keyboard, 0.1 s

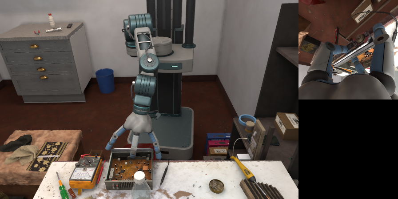R -87 620 633, -21 93 -28, -2 -30 -95, 17, tips 0 -16 155, 97 0 156, 0 21 155, -97 0 156. Camera 652, -2 52 85, 100 4 0

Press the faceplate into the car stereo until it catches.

> x11 thumb 0 -10 5 middle 0 17 9
